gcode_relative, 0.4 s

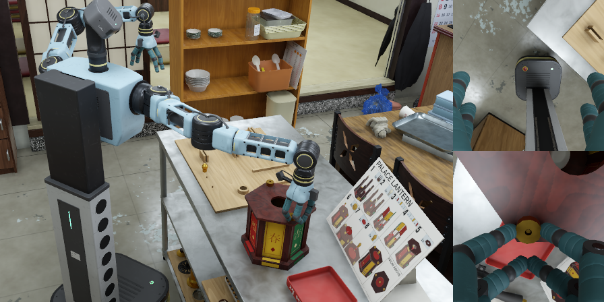R 0 -795 211, 1 0 -100, 97 -23 1, 20, tips 18 -18 130, 19 18 131, -19 5 126, -19 -7 127. L 441 92 355, 0 0 -100, 0 -100 0, 112, tips 19 66 131, 19 -66 131, -19 -66 131, -19 66 131. Base. Camera -1129 -1135 1126, 76 40 -52, 49 -87 5

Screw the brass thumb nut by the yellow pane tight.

T1 G91 G1 X-8.3 Y8.1 Z0.1 A-0.1 B0.1 C-34.3 S5.0
